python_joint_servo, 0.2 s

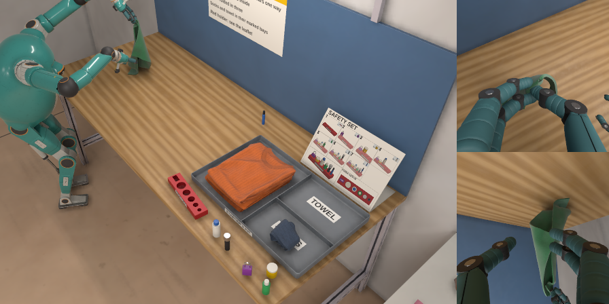R joints 97 82 -63 112 -77 43 84, 562 -124 239, 44 64 -63, -84 54 -4, 49, tips 0 -34 146, 12 32 147, -12 32 147. L joints 127 51 -65 78 -96 93 -42, 628 94 371, 51 -7 -86, -12 -99 1, 0, tips 0 5 143, 12 -8 146, -12 0 142. Torso joints 427. Base. Camera 535 -2306 1488, 19 71 -68, 96 -27 -1
right.servo_j([1.693, 1.430, -1.096, 1.948, -1.344, 0.749, 1.472])
right.gripper.move(0.049)
right.move_thumb(0.000, -0.034, 0.146)
right.move_index(0.012, 0.032, 0.147)
right.move_middle(-0.012, 0.032, 0.147)
left.servo_j([2.211, 0.896, -1.130, 1.356, -1.674, 1.615, -0.727])
left.gripper.move(0.000)
left.move_thumb(0.000, 0.005, 0.143)
left.move_index(0.012, -0.008, 0.146)
left.move_middle(-0.012, 0.000, 0.142)
torso.move(0.427)
base.move(0.000, 0.000, 0.000)

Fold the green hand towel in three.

right.servo_j([1.695, 1.424, -1.116, 1.976, -1.440, 0.697, 1.604])
left.servo_j([2.213, 0.876, -1.129, 1.322, -1.687, 1.604, -0.642])
left.move_thumb(0.000, -0.010, 0.134)
left.move_index(0.012, 0.008, 0.139)
left.move_middle(-0.012, 0.006, 0.139)
base.move(0.000, 0.000, -0.001)
